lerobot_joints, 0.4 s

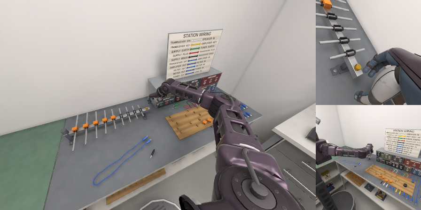R joints 71 54 -75 80 80 -51 0, 597 -259 986, 1 0 -100, 90 43 0, 36, tips 13 15 105, 20 63 105, 5 63 105, -8 34 55, -18 33 50. Torso joints 725. Base. Head -28 42. Camera 125 -39 1453, 65 -35 -67, -47 -88 0
{"j1.pos": 71.4, "j2.pos": 54.3, "j3.pos": -75.0, "j4.pos": 80.4, "j5.pos": 79.5, "j6.pos": -50.6, "j7.pos": -0.5, "grip.pos": 44, "thumb_x.pos": 12.8, "thumb_y.pos": 15.1, "thumb_z.pos": 104.6, "index_x.pos": 20.2, "index_y.pos": 63.3, "index_z.pos": 105.1, "middle_x.pos": 5.5, "middle_y.pos": 63.2, "middle_z.pos": 105.3, "ring_x.pos": -8.0, "ring_y.pos": 33.8, "ring_z.pos": 55.0, "little_x.pos": -17.7, "little_y.pos": 32.9, "little_z.pos": 49.8, "t1.pos": 724.8, "forward.pos": 0.0, "left.pos": 0.0, "turn_left.pos": 0.0, "pan.pos": -28.0, "tilt.pos": 42.1}

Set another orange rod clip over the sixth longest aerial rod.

{"j1.pos": 71.4, "j2.pos": 54.3, "j3.pos": -75.0, "j4.pos": 80.6, "j5.pos": 79.5, "j6.pos": -50.6, "j7.pos": -0.3, "grip.pos": 44, "thumb_x.pos": 12.9, "thumb_y.pos": 15.1, "thumb_z.pos": 104.7, "index_x.pos": 20.2, "index_y.pos": 63.3, "index_z.pos": 105.1, "middle_x.pos": 5.5, "middle_y.pos": 63.4, "middle_z.pos": 105.4, "ring_x.pos": -8.0, "ring_y.pos": 33.8, "ring_z.pos": 55.2, "little_x.pos": -17.3, "little_y.pos": 33.0, "little_z.pos": 49.2, "t1.pos": 724.8, "forward.pos": 12.8, "left.pos": -48.9, "turn_left.pos": -11.3, "pan.pos": -27.9, "tilt.pos": 42.1}
